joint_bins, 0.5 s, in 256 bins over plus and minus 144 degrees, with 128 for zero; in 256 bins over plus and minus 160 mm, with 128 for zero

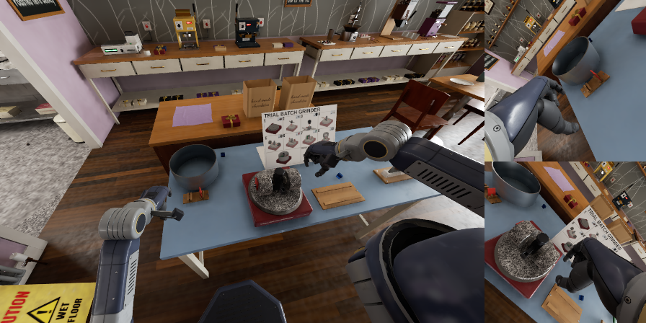R joints 94 94 -87 118 84 -55 13, 413 -335 260, 1 -4 -100, 97 23 0, 21, tips 15 22 124, 15 72 125, 6 43 75, -10 40 66, -21 39 60. L joints 76 11 -83 123 5 -78 1, 448 189 145, 16 8 -98, -98 15 -15, 48, tips 15 -3 125, 15 -90 126, 6 -44 74, -10 -40 66, -21 -39 60. Torso joints 626. Base. Camera 109 -19 687, 67 -14 -73, -21 -98 0

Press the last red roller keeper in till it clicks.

134 122 127 122 137 127 108 86 128 124 128 128 131 128 128 128 128 128 128 128 128 128 128 94 140 137 110 114 132 157 91 128 119 128 128 136 128 129 128 128 129 128 129 128 128 128 129 128 128 128
